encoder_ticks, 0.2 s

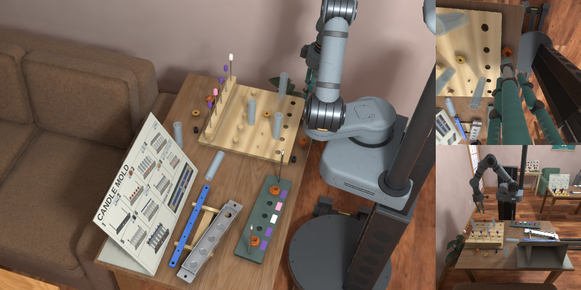R joints -36 110 34 113 -163 -45 149, 294 -211 147, 4 10 -99, -58 -81 -10, 36. Torso joints 800. Base. Camera 24 1120 1498, 27 -56 -78, -90 -43 -1
1638,3298,2436,3330,197,1541,3741,36,800,0,0,2048

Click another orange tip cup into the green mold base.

1487,3418,2556,3230,185,1576,3762,36,801,0,0,2048
